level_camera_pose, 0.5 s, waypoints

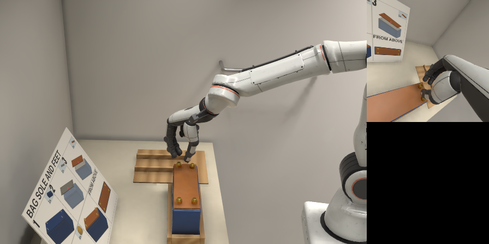R 21 694 1162, -1 100 1, -73 -1 69, 24, tips 21 44 177, 34 89 178, 9 90 178, -14 57 94, -30 55 85. Base. Camera 862, 2 45 89, 100 -4 0
R505674540499600501427499569024t500500500i500500500m500500500r500500500l500500500 B500500500

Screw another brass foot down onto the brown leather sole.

R504681539500600501427499569012t500507500i500494500m500492500r500499499
